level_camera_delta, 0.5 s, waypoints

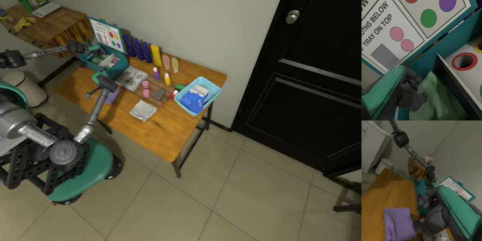R -497 676 654, -28 91 32, -60 -43 68, 40, tips 15 20 124, 21 74 125, 4 75 125, -12 75 122, -27 77 109. L -640 781 1047, 9 98 17, -53 19 -83, 9, tips 16 -39 122, 21 -62 124, 4 -63 125, -13 -61 122, -28 -63 109. Base. Camera 1528, -6 86 51, 100 7 0

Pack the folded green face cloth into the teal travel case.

R500500500500500500499t500500500i500500500m500499500r500500500l500500500 L503471504508500494505t499505502i500499501m500500500r500502500l500501500 B500500500
